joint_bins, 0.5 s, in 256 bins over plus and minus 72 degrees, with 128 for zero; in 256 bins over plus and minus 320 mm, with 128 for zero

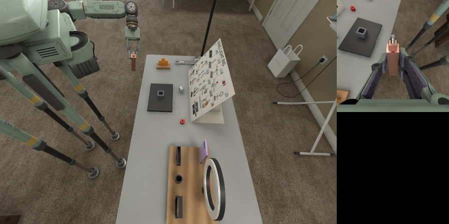R joints -103 100 89 117 34 94 85, 471 138 910, -27 -68 -68, -96 22 17, 23. Torso joints 614. Base. Camera 364 -641 1475, 22 50 -84, 92 -38 2

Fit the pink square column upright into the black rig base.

158 119 129 130 122 108 123 0 128 128 128 128
